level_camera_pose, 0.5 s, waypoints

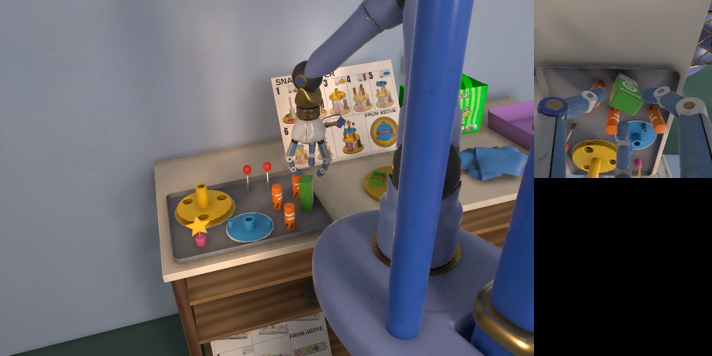R 71 587 1005, 0 100 -1, -23 -1 -97, 52, tips 0 -34 147, 29 17 146, -29 17 147. Base. Camera 711, -4 52 85, 100 7 0
R518647501500600499477499403052t500500500i500500500m500500500 B500500500

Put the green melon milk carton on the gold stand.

R516648500499600499477499403048t500503500i498498500m503498500 B501500500
